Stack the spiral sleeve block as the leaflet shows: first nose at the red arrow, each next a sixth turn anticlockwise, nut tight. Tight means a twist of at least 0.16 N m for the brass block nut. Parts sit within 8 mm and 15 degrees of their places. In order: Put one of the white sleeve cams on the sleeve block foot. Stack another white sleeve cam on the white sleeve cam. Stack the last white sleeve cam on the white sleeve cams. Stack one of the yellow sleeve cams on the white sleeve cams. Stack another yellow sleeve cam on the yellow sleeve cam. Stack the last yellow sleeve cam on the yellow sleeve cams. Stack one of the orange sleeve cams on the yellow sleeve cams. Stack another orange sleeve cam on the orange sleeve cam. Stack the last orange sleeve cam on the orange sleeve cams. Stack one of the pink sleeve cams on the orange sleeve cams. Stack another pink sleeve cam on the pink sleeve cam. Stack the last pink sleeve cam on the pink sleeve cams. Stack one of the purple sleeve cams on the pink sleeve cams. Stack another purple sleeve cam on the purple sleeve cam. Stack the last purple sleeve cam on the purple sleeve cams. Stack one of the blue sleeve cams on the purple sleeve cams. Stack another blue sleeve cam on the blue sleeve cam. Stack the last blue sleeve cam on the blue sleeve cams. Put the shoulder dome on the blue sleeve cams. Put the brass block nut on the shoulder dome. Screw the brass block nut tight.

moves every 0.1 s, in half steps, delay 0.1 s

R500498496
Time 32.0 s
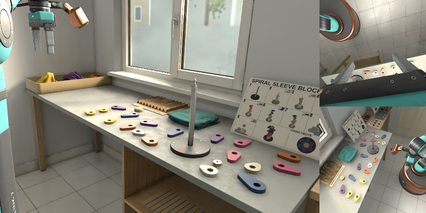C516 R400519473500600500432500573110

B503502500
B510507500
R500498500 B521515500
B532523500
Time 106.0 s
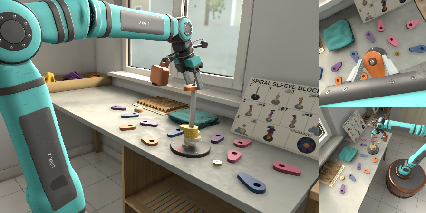C516 R537552492537590524555500417055

R497610499521500469500
R497632499525500461500
R497642499525500461500
R496634500
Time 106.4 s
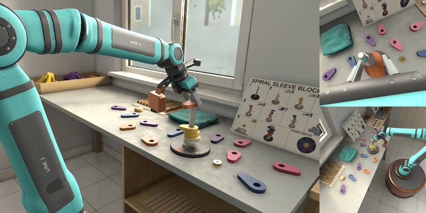C516 R538572492553577534554499416055

R495614498507498491500
R495584498499498503500
R495556498497500508500
R495528498
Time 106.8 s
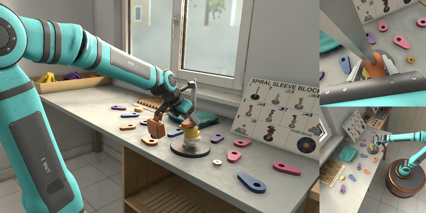C516 R538588493556574536555500416055

R497512497497500503500
hold
hold
hold
R497500497499500503518
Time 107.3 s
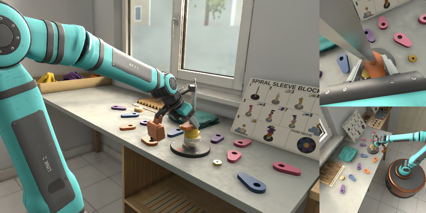C516 R537589493555575536555500416055

hold
R497498499
R500498500500500500500
R491488495500502500500
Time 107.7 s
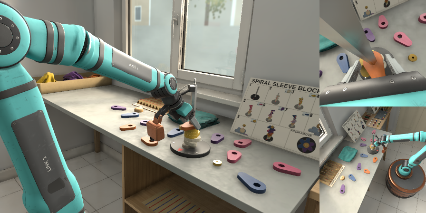C516 R537590492554576536555500416073

R477470486500506500500
R458456483498516501500
R442448486499532503500
R435456500498552505500
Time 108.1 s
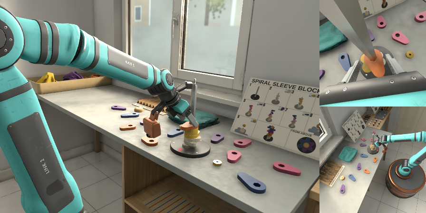C516 R533585491556576533551500414073

R433468516498568505500
R432482534498582505500
R426496551499596507500
R421504565499608507500
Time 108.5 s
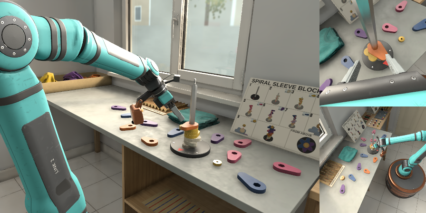C516 R521581494561579505509500400073

R414510574501618508500
R410514578502622510500
R409516581504624509500
R409518581506624508500
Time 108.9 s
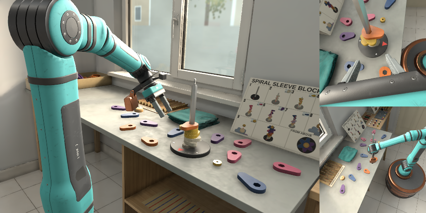C516 R509582505551582473453501412073

R409518583506624508500
R409518583508624508500
R409518583509624507500
R409520583511624504500
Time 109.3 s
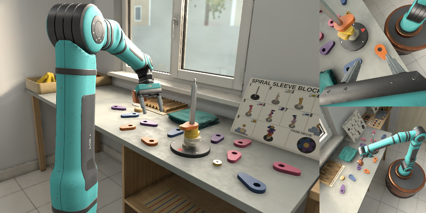C516 R495585518521585452408501462073

R410520584510624502500
R408522585512624502500
R409524587511624500500
R414534583510620498500
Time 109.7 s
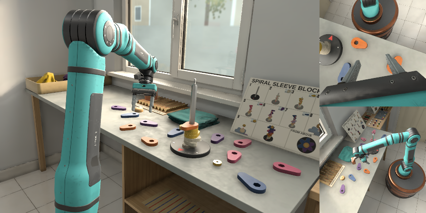C516 R480589532487588454404501529073

R420552578510610498500
R436566564507590497500
R459572542506560498500
R479560522504534500500
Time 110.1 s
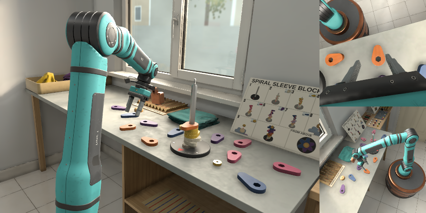C516 R467599545467590473439501579073

R492538508503514501500
hold
hold
R499498498
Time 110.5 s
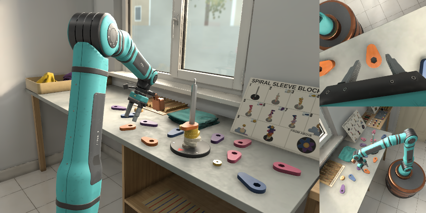C516 R467604546465591476444500583073

hold
R499500498
R499516498
R499534498500502500500
R499548498
R501550497500504500500
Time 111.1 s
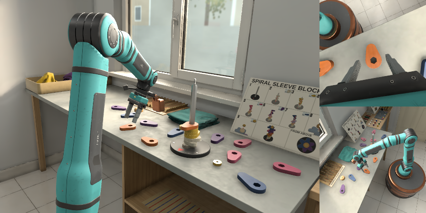C516 R466606546465591476444500583073

R501540497
R501526497500502500476
hold
R499504498
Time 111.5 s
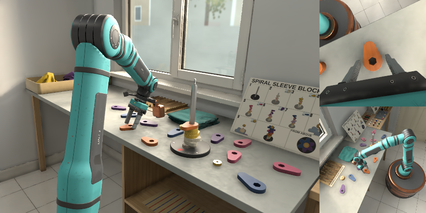C516 R467614546464590477445500584061

hold
R499500498
R499488498
R500468496502498499500
R510434489502494499500
R525404476502486499500
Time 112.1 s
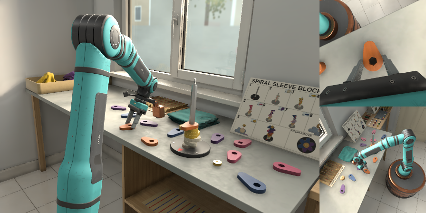C516 R467612546465591477445500583055

R545382459502474499500
R565372444500464500500
R581370430499456498500
R589372423499450498500
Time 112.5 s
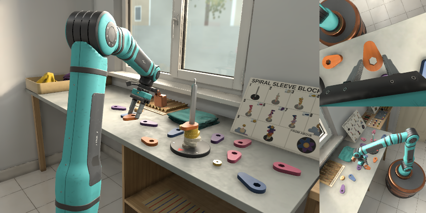C516 R472597541468591474436499577055

R593374418501448497500
R594376416501446497500
R597376417501446497500
R597378417499446498500
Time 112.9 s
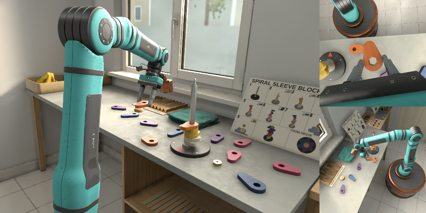C516 R487576529477591467417499556055

R597378417500446500500
R597378417500446500500
R597378417502446499500
R599380416501446497500
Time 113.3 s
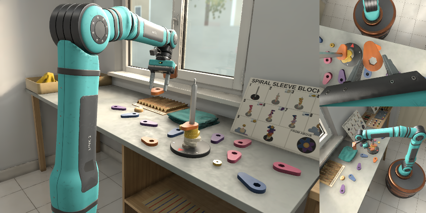C516 R504555514489592462403499525055

R603384414499446498500
R607392415497446499500
R612416417495450498500
R615446422493454499500
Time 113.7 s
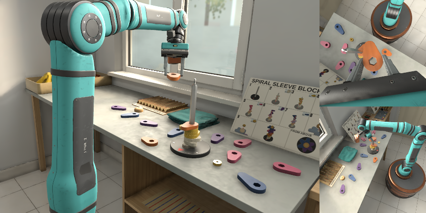C516 R521537501501592461400499496055

R596484439492464497500
R569514457495474498500
R538522477
hold
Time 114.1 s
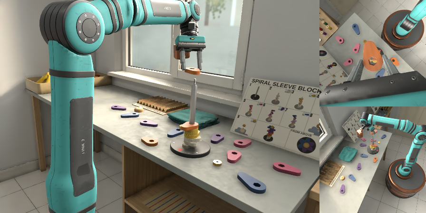C516 R534533492509591459402499478055

hold
hold
hold
R499522498500502500500
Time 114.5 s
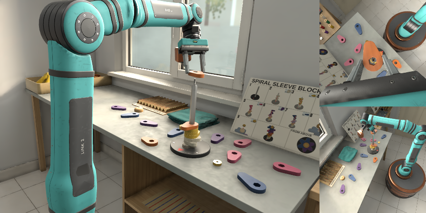C516 R537536491510591459403500475055

R499544498500504500500
R499558498
R499556498
R497548499
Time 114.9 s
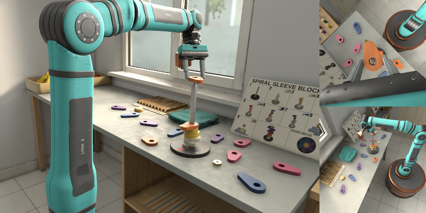C516 R537542491509591459403500477055

R497542499
R499548498495500498500
R499560498490500498500
R499582498478500494500
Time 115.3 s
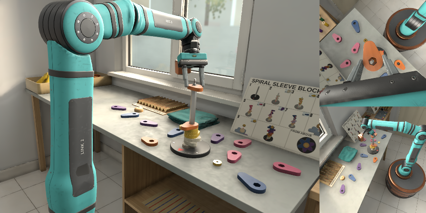C516 R537550491510590458403500477055

R497602499470500491500
R497622499458500490500
R497630499454500489500
R497622499
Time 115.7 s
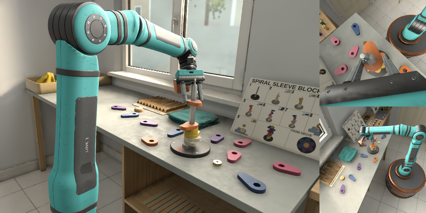C516 R537567491514581443403500477055

R497604499488500497500
R497576499503500501500
R499548498507500501500
R499526498505500502500
